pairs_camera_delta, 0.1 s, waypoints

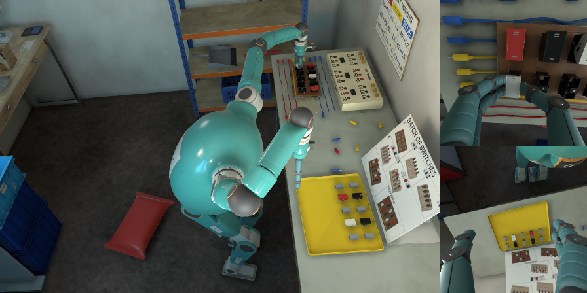R 270 71 1295, 12 66 74, 17 -75 64, 126, tips 0 -75 146, 12 74 147, -12 74 147. L 451 -463 2133, 12 63 77, -6 78 -63, 17, tips 0 16 144, 12 -18 146, -12 -18 146. Base. Camera 2188, -12 -66 -74

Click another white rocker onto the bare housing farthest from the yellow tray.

R: position x=+1 y=-1 z=+0 | L: position x=+0 y=-2 z=-3 rotation rx=+0.3 ry=+0.2 rz=-0.2 grip=-14 thumb thumb_x=+0 thumb_y=-28 thumb_z=-15 index index_x=+0 index_y=+23 index_z=-10 middle middle_x=+0 middle_y=+24 middle_z=-10 | base forward=+0 left=+0 turn_left=+0.0
